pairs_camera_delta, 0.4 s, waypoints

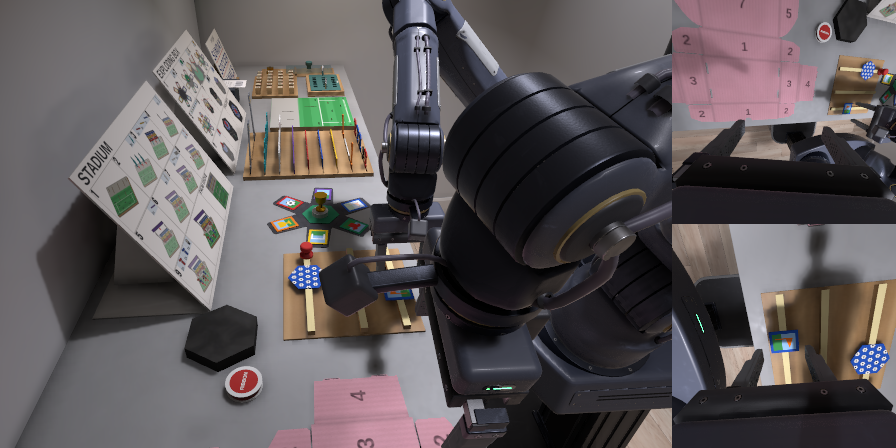R 109 77 780, -2 82 57, -100 4 -8, 59. L 87 120 381, -3 65 76, -6 -76 65, 110. Base. Camera 567, 1 -82 -57

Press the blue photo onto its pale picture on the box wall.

R: position x=+0 y=+7 z=+1 rotation rx=-0.3 ry=-0.4 rz=-0.1 | base forward=+0 left=+0 turn_left=+0.0
